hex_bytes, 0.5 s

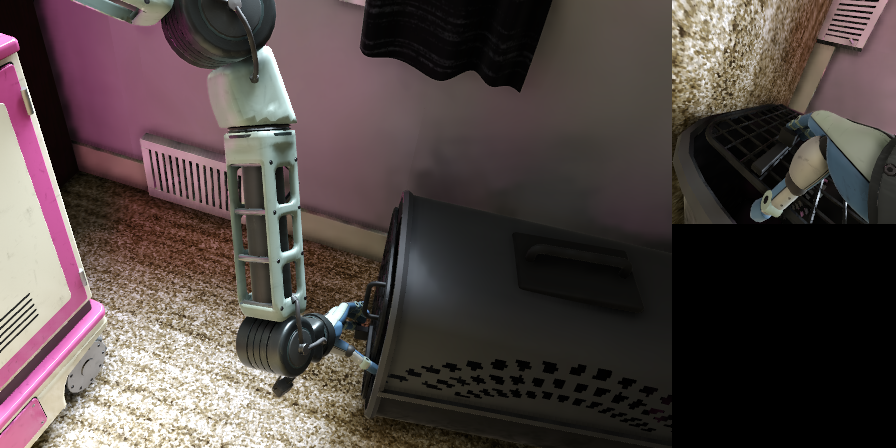R 122 761 533, 87 49 -1, -15 27 95, 81, tips 13 -15 101, 17 95 101, 3 97 101, -10 96 99, -24 93 82. Camera 920, 7 68 73, 100 -10 0

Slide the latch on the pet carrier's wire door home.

8217997E97D88226DC1117FD87781F7FC7FE7FA80173684180175C82580D77184F
